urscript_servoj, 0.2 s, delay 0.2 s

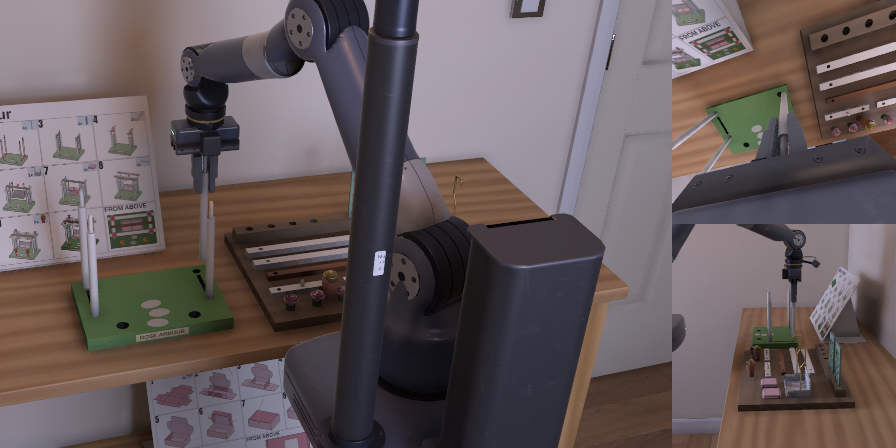R joints -19 49 64 0 67 18, 580 186 200, -1 1 -100, 1 -100 -1, 13. Torso joints 567. Base. Camera -956 584 1021, 80 -34 -49, -35 -93 8
servoj([-0.3389, 0.8550, 1.1201, 0.0086, 1.1698, 0.3211])
rq_move(225)
set_torso([0.567])
set_base([0.000, 0.000, 0.0000])

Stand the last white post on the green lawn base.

servoj([-0.3643, 0.8743, 1.1274, 0.0122, 1.1418, 0.3441])
rq_move(234)
set_base([0.000, 0.000, 0.0005])
